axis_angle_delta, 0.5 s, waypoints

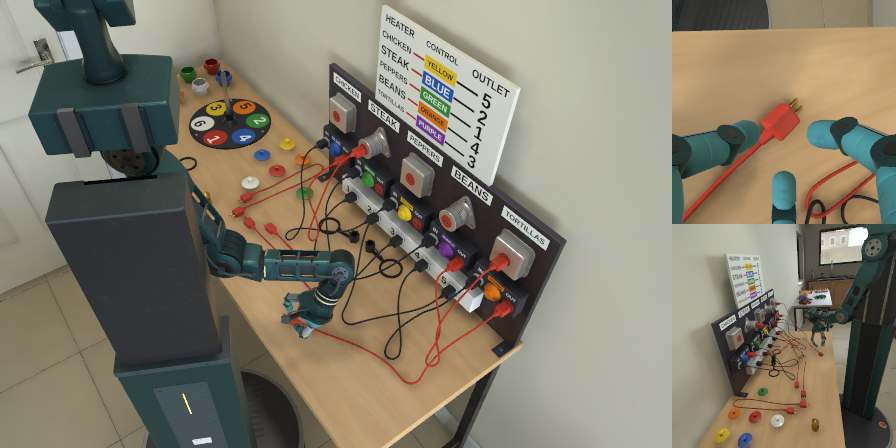R 35 -278 71, 41 37 -83, 91 -20 35, 39, tips 0 -28 152, 24 14 153, -24 14 152. Base. Camera -791 -232 1308, 67 -11 -73, -15 -99 1

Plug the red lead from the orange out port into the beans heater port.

position: -0.8 2.0 -0.2; rotation: 0.74 0.06 0.67 10.8; gripper: 3.9; thumb: 0.0 0.1 0.0; index: 0.0 0.0 -0.1; middle: -0.1 0.0 0.0
base: 0.0 0.0 0.0
